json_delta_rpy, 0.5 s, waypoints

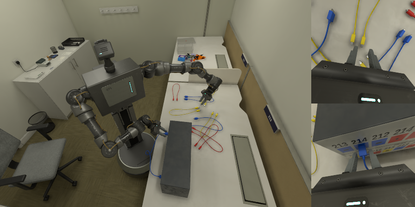R 369 186 137, 48 53 -69, 74 -67 0, 34. L 241 701 77, -16 -40 -90, -94 35 0, 32. Base. Camera 924 -139 1127, -63 31 -71, 52 85 -9

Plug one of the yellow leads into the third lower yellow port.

{"right": {"position": {"x": -48.5, "y": -54.6, "z": 49.6}}, "left": {"position": {"x": -8.0, "y": -21.3, "z": -61.4}, "rotation": {"roll": -0.3, "pitch": -0.3, "yaw": -1.7}}, "base": {"forward": -0.1, "left": 0.0, "turn_left": 0.0}}
